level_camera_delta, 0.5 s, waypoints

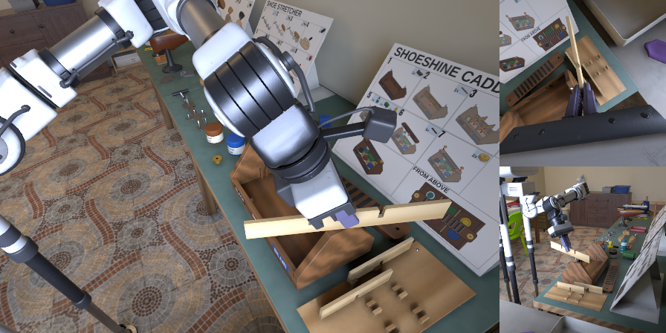R 102 308 241, 50 86 3, 6 0 -100, 5. Base. Camera 514, -6 66 75, 100 9 0

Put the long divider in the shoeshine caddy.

R445506588499542501495 B500500500
